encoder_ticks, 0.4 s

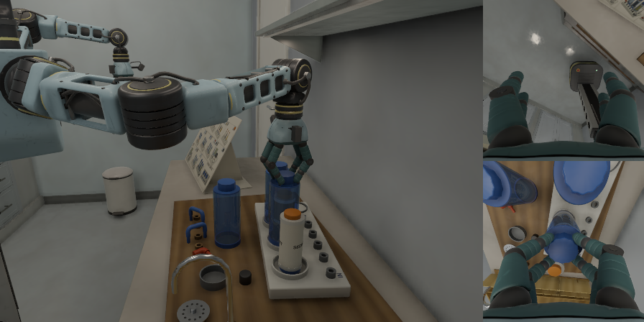R joints 66 75 -56 80 82 -99 29, 465 -508 216, 0 0 -100, 90 -44 0, 24, tips 19 -20 130, 19 20 130, -19 18 130, -19 -19 130. L joints -23 130 27 103 -55 81 -63, 448 318 325, 0 0 -100, 0 -100 0, 112, tips 19 66 131, 19 -66 131, -19 -66 131, -19 66 131. Torso joints 749. Base. Camera -50 -930 470, 63 71 -32, 74 -67 0
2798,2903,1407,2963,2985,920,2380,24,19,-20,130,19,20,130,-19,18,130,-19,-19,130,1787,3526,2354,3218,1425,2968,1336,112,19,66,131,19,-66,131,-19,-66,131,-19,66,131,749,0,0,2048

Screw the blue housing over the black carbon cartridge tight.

2805,2906,1398,2964,2990,928,3087,9,19,-10,127,19,3,124,-19,4,125,-19,-4,124,1785,3526,2355,3217,1425,2967,1336,112,19,66,131,19,-66,131,-19,-66,131,-19,66,131,749,0,0,2048
